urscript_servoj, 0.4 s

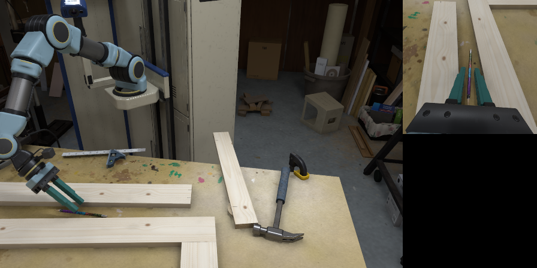R joints 61 53 8 87 45 59 50, 625 -511 36, 50 49 -72, 70 -71 0, 21. Torso joints 720. Camera 1402 -609 672, -71 49 -50, 57 82 0
servoj([1.0592, 0.9190, 0.1396, 1.5135, 0.7814, 1.0318, 0.8710])
rq_move(188)
set_torso([0.720])

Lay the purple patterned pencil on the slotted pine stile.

servoj([1.0526, 0.9365, 0.1417, 1.5021, 0.7844, 1.0226, 0.8710])
